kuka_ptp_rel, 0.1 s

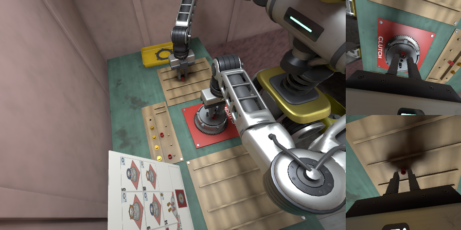R joints 87 65 -112 120 -103 70 -32, 352 -267 37, -1 0 -100, -100 0 1, 24. L joints 82 21 -94 119 -100 88 8, 311 24 99, 0 0 -100, 100 0 0, 24. Torso joints 465. Base. Camera 505 312 599, -7 -54 -84, -96 26 -9

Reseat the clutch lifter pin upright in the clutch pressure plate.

R: PTP_REL {A1 3.11, A2 0.28, A3 -1.33, A4 0.85, A5 1.74, A6 0.72, A7 -0.06}
L: PTP_REL {A1 0.44, A2 0.02, A3 0.47, A4 0.14, A5 0.67, A6 0.36, A7 0.03}
SET_torso({t1 -4.5})
